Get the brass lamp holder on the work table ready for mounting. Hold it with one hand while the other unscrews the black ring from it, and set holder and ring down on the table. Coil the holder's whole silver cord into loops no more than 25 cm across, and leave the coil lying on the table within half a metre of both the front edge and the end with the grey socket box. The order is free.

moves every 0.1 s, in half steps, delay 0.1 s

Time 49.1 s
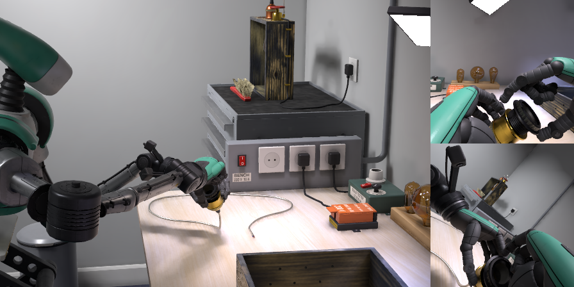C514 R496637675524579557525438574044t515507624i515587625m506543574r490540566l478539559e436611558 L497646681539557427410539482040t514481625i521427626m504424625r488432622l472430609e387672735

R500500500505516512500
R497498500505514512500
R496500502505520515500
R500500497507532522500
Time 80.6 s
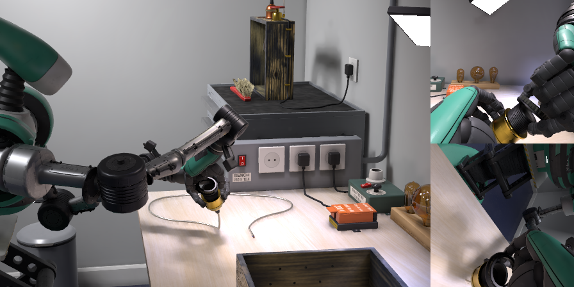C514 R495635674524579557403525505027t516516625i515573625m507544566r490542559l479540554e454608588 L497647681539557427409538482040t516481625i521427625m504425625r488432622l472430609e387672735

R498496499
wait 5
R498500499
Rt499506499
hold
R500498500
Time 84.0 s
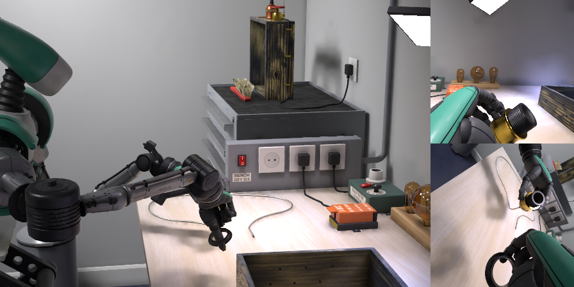C514 R503655630532595501497500600027t515516625i515573625m507544566r490542559l479540554e428609551 L497647681539557427409538482040t515481624i521427626m505424625r488432622l472430609e387672735

R505574491499522504500
R502564494e500512503
R500548497e503504503
R500532500500500500500e502504501 Lt503480495
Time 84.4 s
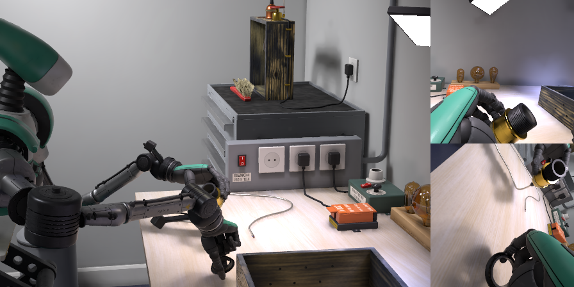C514 R505670628529596496510501599027t515516625i515573625m507544566r490542559l479540554e428612551 L497646681539557427410538482040t515481624i521427626m505424625r488432622l472430609e387672735

R500516500
hold
hold
hold
R500502500
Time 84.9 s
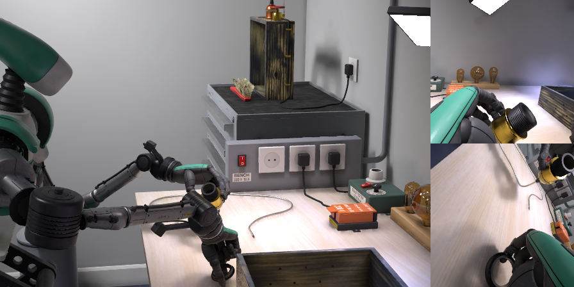C514 R505673628529596497510501599027t515516625i515573625m507544566r490542559l479540554e428613551 L497646681539557427410539482040t515480624i521427626m505424625r488432622l472430609e387672735

R500506500
R500510500
R497510500
R498498499
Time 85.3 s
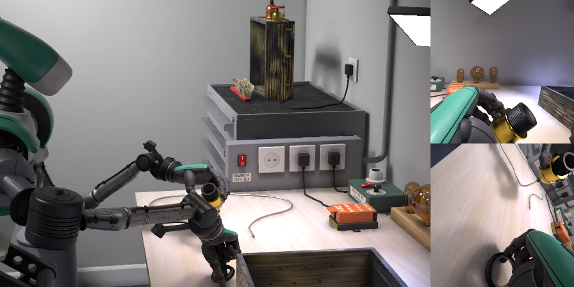C514 R505674628529596497510500599027t515516625i515573625m507544566r490542559l479540554e428613551 L497646681539557427410539482040t515480624i521427626m505424625r488432622l472430609e387672735

hold
hold
hold
hold
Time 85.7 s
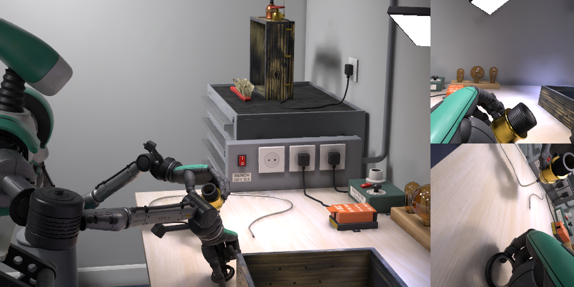C514 R505674628529596497510501599027t515516625i515573625m507544566r490542559l479540554e428613551 L497647681539557427409538482040t515480624i521427626m505424625r488432622l472430609e387672735

R500500500 Lt504480496i499514497
Rt500504499i500498500
Rt500501500i500499500
Rt500499500i500501500
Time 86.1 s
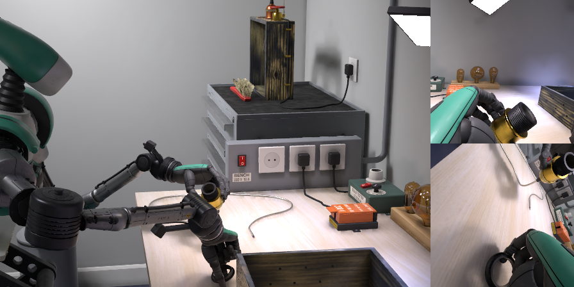C514 R505674628529596497510501599028t515516625i515573625m507544566r490542559l479540554e428613551 L497647681539557427410538482040t517481624i521427626m505425625r488432622l472430609e387672735

Rt500499500i500502500
Rt500498500i500503500
Rt500498500i500503500
Rt500494500i500509500m500500502r500500502l500500502 Lt501480495
